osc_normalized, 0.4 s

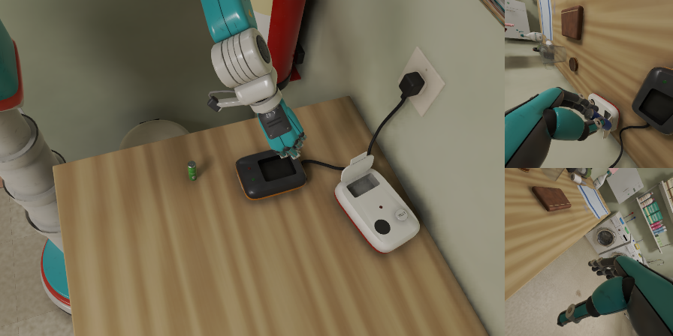R 317 58 252, 0 0 -100, 100 0 0, 63, tips 10 -8 81, 14 69 82, 3 70 83, -8 70 80, -19 69 68. L 273 456 162, -17 49 -86, -98 -1 19, 8, tips 11 -22 82, 14 -40 83, 1 -40 83, -7 -27 44, -14 -26 40. Camera 570 260 678, -45 22 -86, 33 94 7

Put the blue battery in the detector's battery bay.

[0.002, 0.002, 0.000, 0.000, 0.000, 0.000, -1.00, 0.000, 0.000, 0.000, 0.000, 0.000, 0.000, 0.000, 0.000, 0.000, 0.000, 0.000, 0.000, 0.000, 0.000, 0.000, 0.152, 0.361, -0.117, 0.217, -0.091, 0.260, 1.00, 0.000, 0.000, 0.000, 0.000, 0.000, 0.000, 0.000, 0.000, 0.000, 0.000, 0.000, 0.000, 0.000, 0.000, 0.000]
